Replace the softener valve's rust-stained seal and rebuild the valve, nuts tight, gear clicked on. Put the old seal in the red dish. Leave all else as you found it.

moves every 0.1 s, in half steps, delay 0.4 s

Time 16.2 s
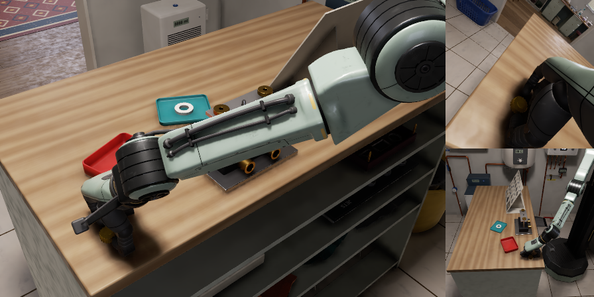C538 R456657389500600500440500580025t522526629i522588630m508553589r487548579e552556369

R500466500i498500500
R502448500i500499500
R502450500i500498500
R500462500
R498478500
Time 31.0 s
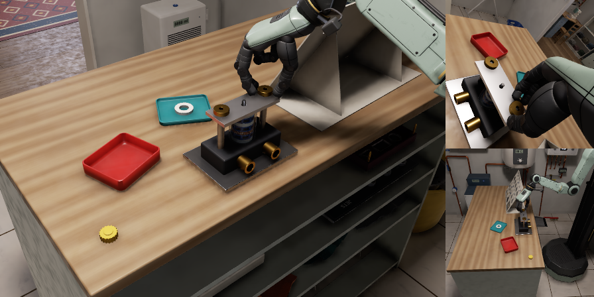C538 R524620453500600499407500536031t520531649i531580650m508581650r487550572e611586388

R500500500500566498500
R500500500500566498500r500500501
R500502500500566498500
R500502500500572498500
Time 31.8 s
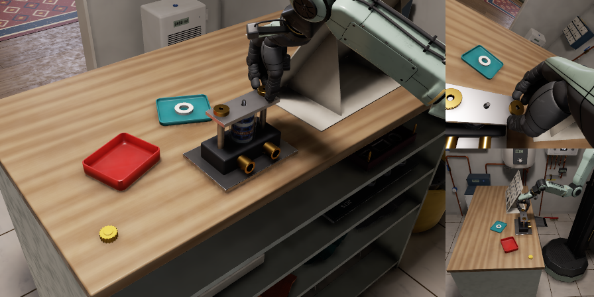C538 R524620453499600499480501598031t520531649i531580650m508581650r487549580e608586382

R500498500498554498500t500500499i500496500m499500500
R500500500498532498500t500502499i500501500m500499499
R502500500498514498500t501512497i500496499m500494498r500500498
Rt502521494i499492497m500490496r500500496
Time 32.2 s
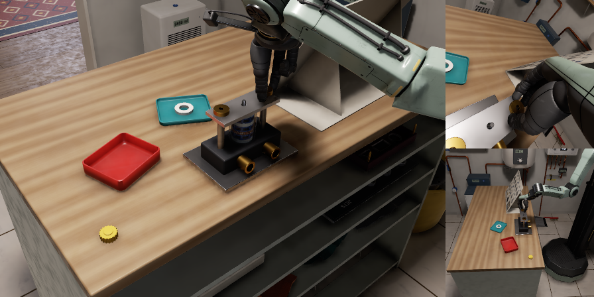C538 R524620453499600500532500595025t520534649i530578650m508578650r487549580e595583386

R502498500500500498500t503519495m500491497
Rt503521493i498491497m499491496r500500496
Rt503524492i498490497m499490496r500500497
R502498500500494500500t503526491i498489496m499489495r500500497
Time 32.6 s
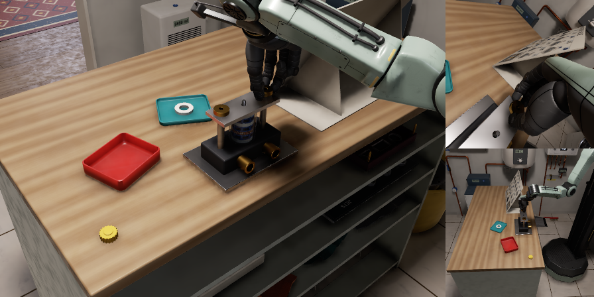C538 R524620453499600500557501582022t519536648i531577650m508576649r487549579e587579389

R502498500500482500500r500501497
R502498500500462500500t503524492i498489497m500490496r500501497
R502498500500436500500t502523492r500501497
R502498500500420500500
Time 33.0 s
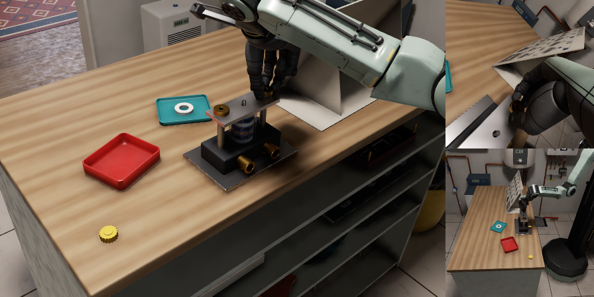C538 R524620453500600500556500583020t519537648i531576649m508575649r487549574e587579389

R502498502500418502500t501522493i499489497r500501497
R500498502500422502500
R500498502502426502500
R500498500502430502500t500522493i498490497m500491497r500501499
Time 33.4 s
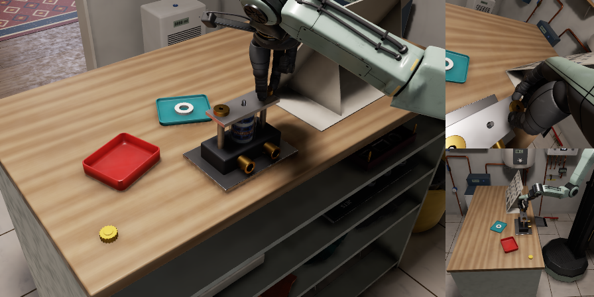C538 R524620453501600499523500597019t521537648i530576650m507575649r487550570e594582386

R500498500500432502500
R498498502500434502500
R498498500500436502500t500521493
R498498500500436502500
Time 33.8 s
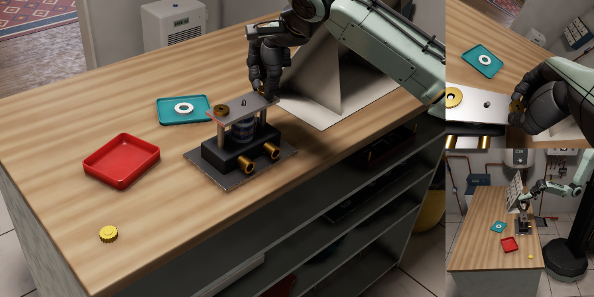C538 R525620453501600500472501596019t521537648i531576649m508574649r487551567e607586382

R498500500500436502500
R498500500500436500500
R498498500500436500500
R498498500498432500500
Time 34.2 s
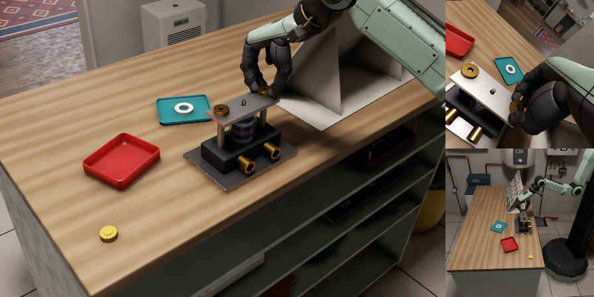C538 R525620453501600500425501566019t520537648i531576650m508575650r487552567e612587383

R498500500498428500500
R498500500498424500500
R498500500498420500500
R498500500498416500500
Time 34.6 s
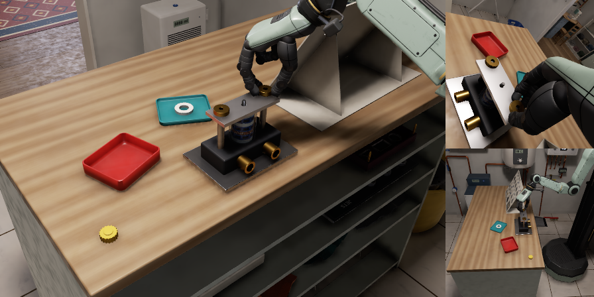C538 R525620453500600501403500523019t520537648i531576650m508575650r487552567e611586388

R498498498498428500500t500511497i499495498m500495498
R498498498498448500500t499500500i500499500m500499500
Rt500499500i500501500m500501500
R498498498500508498500
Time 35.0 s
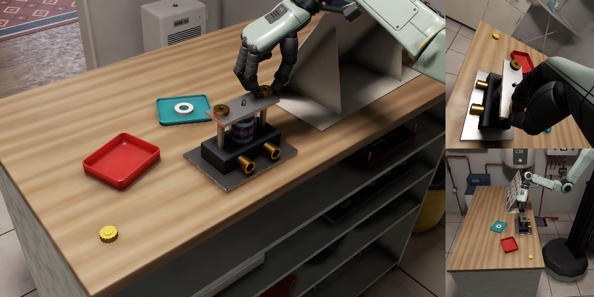C538 R525620453500600501407500464019t520537648i531576650m508575649r487552567e604582400

R500500498500540498500t500500499i500501500m500502500
R500500498500566498500i500501500
R500500498500580500500t500498500i500504500m500504500
R501500496500582500500t500498500i500503500
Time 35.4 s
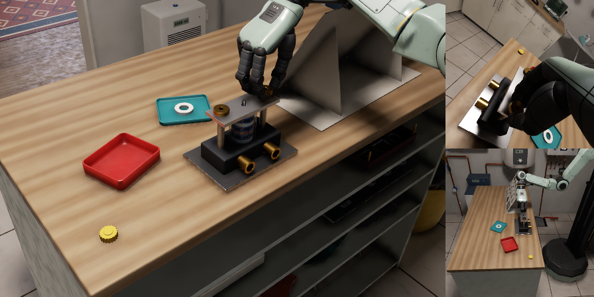C538 R524619453499600500421500438023t521534649i531577650m508575650r487552567e597577409

R501502496500580500500i500501500
R500502498500574500500m500502500r500499503
R500502500502570500500i500501500r500497507
R500500502502568500500i500501500r500497508
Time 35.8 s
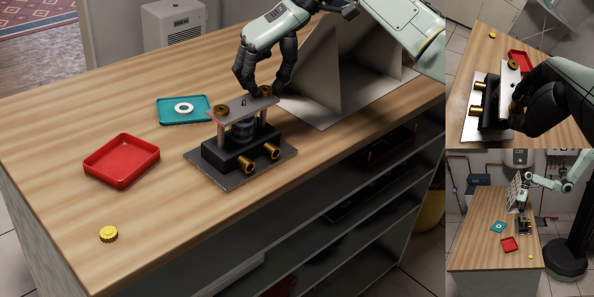C538 R524619453500600500401500484028t520532648i531580650m508578650r487552567e604582400

R500500500502566500500r500498508
R500500498502564500500
R500500498502564500500r500500503
R500500500500564498500r500500502
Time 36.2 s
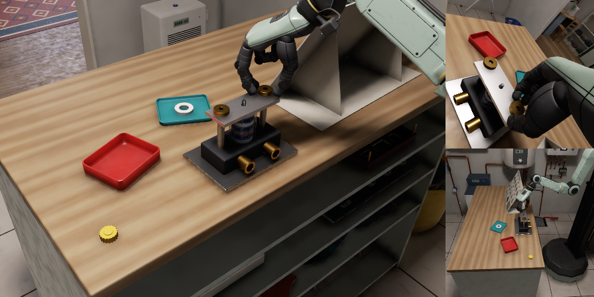C538 R524620453500600499408501538030t520531648i531580650m508581650r487549572e611586388

R500502500500564498500
R500502500502566498500
R500500500500570498500
R500500500500572498500
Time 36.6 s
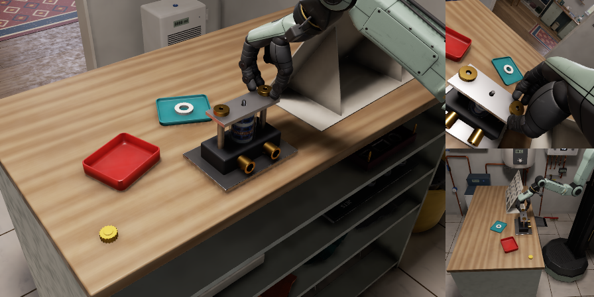C538 R524619453500600500437500577031t520531648i531581650m508581650r487548578e613587382

R500500500500576498500m501499500
R500500500500580498500t500504500i500496500m501496500
R498500502500584498500t500507500i500492500m500495500
R498498500500572498500t500505500i500496500m500495500
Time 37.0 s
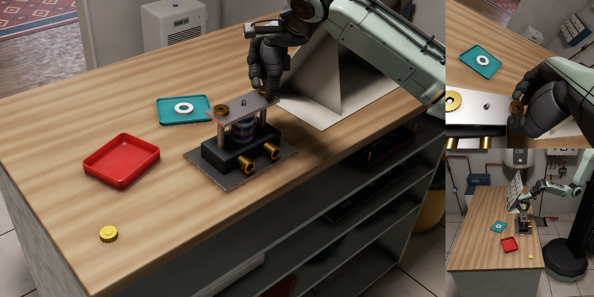C538 R524619453500600499483500599031t520531648i531581650m508581650r487548579e607586383

R500498500500550498500t500498500m500495500
R502498500498518498500t501504499i499497499m500498499
R502498500498488498500t502513497i499493498m499495497r500501497
R500500500500458500500t503521494i498490497m499492496r500500496
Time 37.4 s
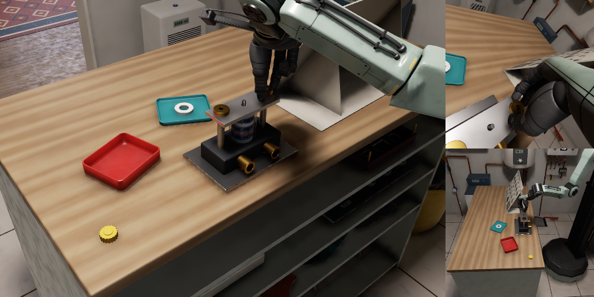C538 R524620453499600500535500594025t519534648i531577650m508577650r487548579e594582387

R500498500500432500500t502516496i499492498m500494498
R502498500500420500500t502517496m500494498r500500497
R500500500500420500500t501518495i499490497m500493497r500500497
R500500500500424502500t501521493i498488496m500491496r500500497
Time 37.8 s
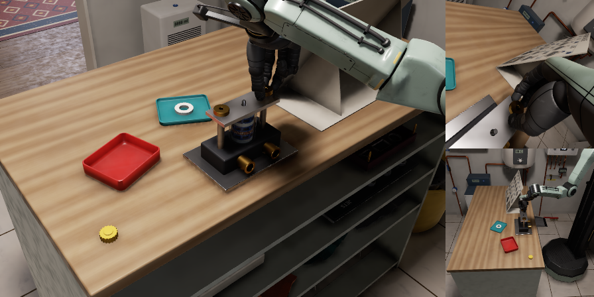C538 R524620453500600500550500586022t519534648i531575650m508575649r487548579e589580388

R500500500500426502500t501522493r500501497
R500500500502432502500r500501497
R500498500502434502500r500501497
R500498500500434502500r500501497
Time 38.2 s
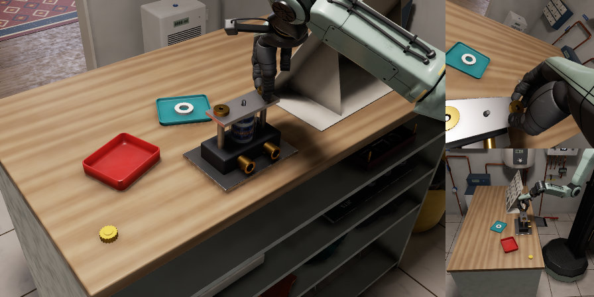C538 R524620453501600499490501599021t519536648i531576650m508575649r487548573e602585384

R498500500500436500500
R498500500500438500500
R500498500500436500500r499502499
R498500500500434500500
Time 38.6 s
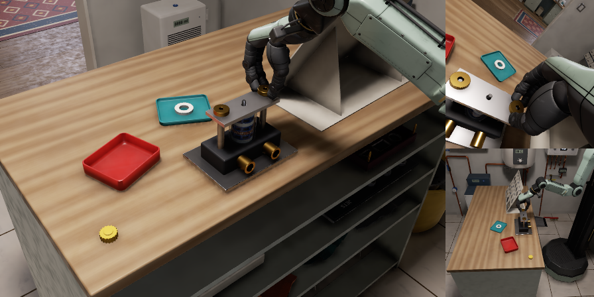C538 R525620453500600500441500581020t519536648i531575650m508575649r487550570e611587382

R498500500498436500500
R500498500498432500500
R498500500498426500500
R498500498498424500500
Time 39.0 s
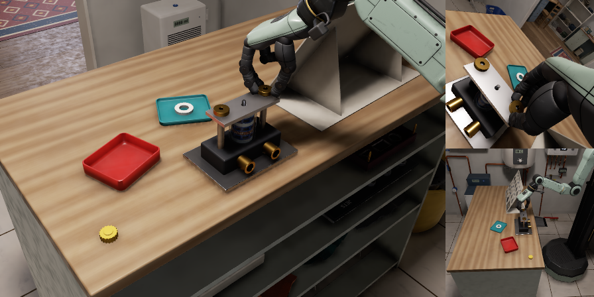C538 R525620453501600501410500544020t518536648i531575650m508575649r486551568e612587385

R498500498498420500500
R498500498498418500500t502520494i499490497m499493497
R498498498498432500500t501509498i499496499m500497499
R498498498500452500500t500499500i499500500m501500500
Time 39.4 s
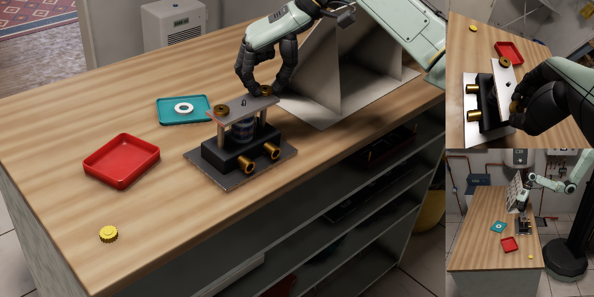C538 R525620453500600501400500492020t518536648i531575649m508575649r486552567e607584394

R498498498500484500500i500501500m500501500
R500500498498514498500t499500500m500501500
R502500498498544498500t499501500i500501500m500502500
R500500498500570498500t500500499i500502500m500502500
